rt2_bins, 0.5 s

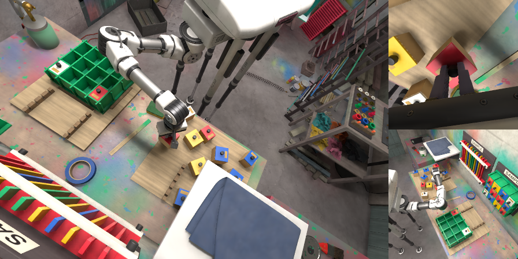R 546 292 1012, 0 -1 -100, 95 -30 0, 16. Base. Camera 748 466 1753, -38 -16 -91, -78 59 22

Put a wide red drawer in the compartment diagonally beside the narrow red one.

0 139 87 149 129 128 55 254 128 128 128
